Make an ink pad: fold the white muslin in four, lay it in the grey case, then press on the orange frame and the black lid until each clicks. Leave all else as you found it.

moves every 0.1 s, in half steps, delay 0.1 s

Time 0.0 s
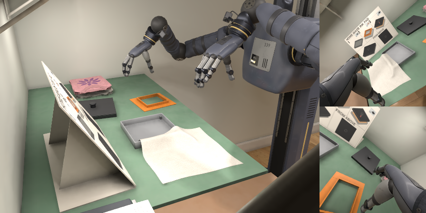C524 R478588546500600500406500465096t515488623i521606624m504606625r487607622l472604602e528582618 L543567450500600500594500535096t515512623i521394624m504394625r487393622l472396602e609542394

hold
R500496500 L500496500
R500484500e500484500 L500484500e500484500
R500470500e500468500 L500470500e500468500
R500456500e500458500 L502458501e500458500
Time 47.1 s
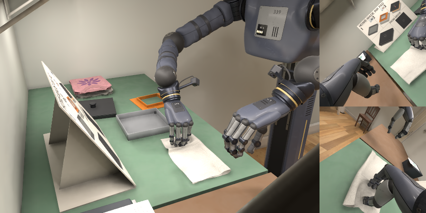C524 R519617444501600496536496407028t515504624i521547625m504548625r487547621l472551609e516557544 L548588387483598497597517518035t515478624i521428626m504428625r487427622l472426609e659539394

Rt502531495i499491496m501494498l500499500
R504504495i500496498m500495499
R506494495t501517496
R506482494t502519496
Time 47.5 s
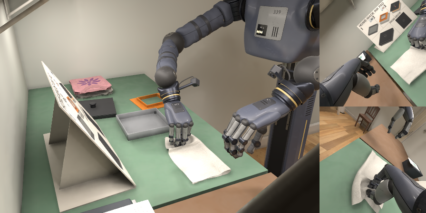C524 R519618443501600496536496407001t515526623i521541622m505543623r487547621l472549609e516557544 L548588387483599497597517518035t515478624i521428626m504428625r487427622l472426609e659539394

R502464492496500499500
R502454494
R501458496
R501468496
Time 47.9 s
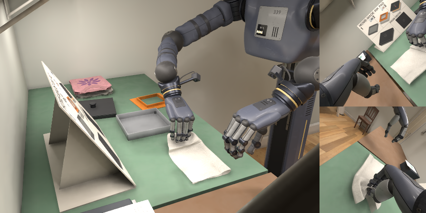C524 R520611442502600494536494407000t516530624i521544623m504543624r487547621l472549609e515555544 L548588387483599497597517518035t515478624i521428626m504428625r487427622l472426609e659539394

R501484498
hold
hold
hold
R499488504
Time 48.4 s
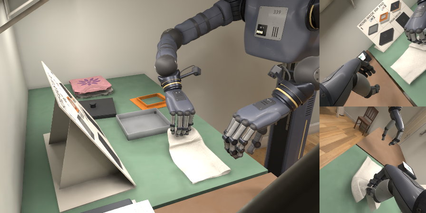C524 R520607441502600494536494407000t516530624i521544623m504543624r487547621l472549609e514553544 L547588387483599497597517518035t515478624i521428626m504428625r487427622l472426609e659539394

R496474507
R488454513e483468514
R483436520e480462519
R480424523e481462521
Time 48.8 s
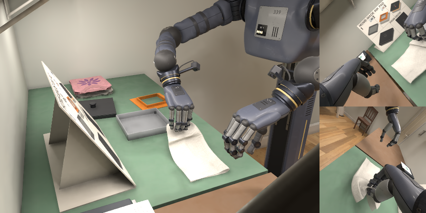C524 R519602443502600494536494407000t516530624i521544623m504543624r487547621l472549609e512550546 L547588387483599497597517518035t515478624i521428626m504428625r487427622l472426609e659539394

R480422525
R480420525
R479422527
R473426533
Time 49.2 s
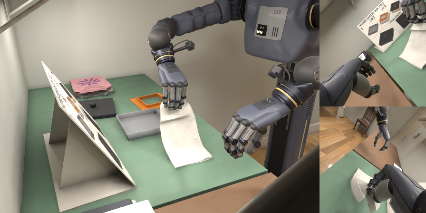C524 R515585448502600494536494407000t516530624i521544623m504543624r487547621l472549609e508542551 L547588387483599497597517518035t515478624i521428626m504428625r487427622l472426609e659539394

R469434541
R467444546
R466456550502500501500e490470539
R463468553504500499500
